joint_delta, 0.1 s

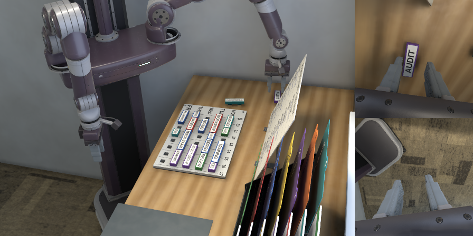R joints 0 45 16 129 -1 -10 116, 317 -187 78, 0 0 -100, 90 -43 0, 42. L joints 65 59 15 83 1 23 78, 246 581 46, 0 -1 -100, -59 -81 1, 42. Torso joints 804. Base. Camera 1584 -374 1106, -75 29 -59, 41 91 -8

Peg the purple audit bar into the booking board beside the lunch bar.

R500500500500501500499500 L507516493479490511505500 B500500500
